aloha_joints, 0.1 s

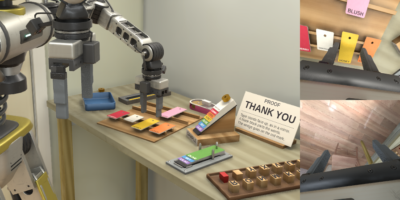R joints -10 129 21 116 -52 80 -147, 351 -305 330, 0 0 -100, 0 100 0, 110. L joints 94 85 -118 113 -99 67 93, 331 402 61, 0 -1 -100, 90 -44 0, 56. Torso joints 436. Base. Camera 673 -1071 608, -22 92 -32, 97 23 1
[1.638, 1.490, -2.065, 1.976, -1.735, 1.177, 1.626, 0.51, -0.182, 2.255, 0.363, 2.018, -0.909, 1.392, -2.564, 1.00, 0.436, 0.000, 0.000, 0.000]

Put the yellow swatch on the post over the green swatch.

[1.607, 1.477, -2.079, 1.963, -1.759, 1.140, 1.637, 0.51, -0.180, 2.255, 0.362, 2.020, -0.910, 1.392, -2.563, 1.00, 0.436, 0.000, 0.000, 0.000]
